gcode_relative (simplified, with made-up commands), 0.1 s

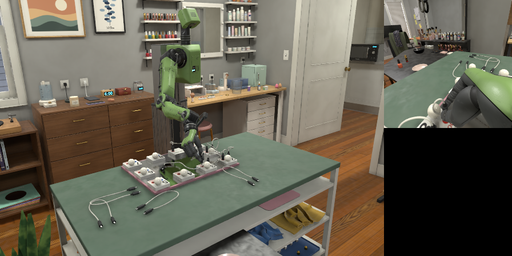R 627 -597 907, 63 -1 -78, 7 -99 8, 0, tips 13 35 124, 16 58 126, 6 44 66, -10 42 59. Base. Camera 1378 -1555 1415, -61 74 -29, 77 63 -2

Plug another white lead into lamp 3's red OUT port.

G91 G1 X0.0 Y0.1 Z-1.5 A0.0 B0.0 C0.4 S0.2
